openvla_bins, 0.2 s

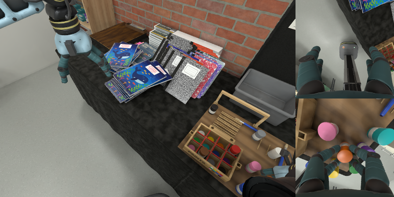R 492 333 562, 0 63 78, 98 16 -13, 19, tips 19 -17 131, 19 18 131, -19 16 131, -19 -15 131. L -192 -83 443, 0 63 77, 98 -17 14, 112, tips 19 66 131, 19 -66 131, -19 -66 131, -19 66 131. Base. Camera 718, 0 -63 -78

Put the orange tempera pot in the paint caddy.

121 104 113 128 137 139 1 128 133 125 128 120 124 128 120 124 128 136 124 128 128 128 128 128 128 255 128 128 128 128 128 128 128 128 128 128 128 128 128 128 128
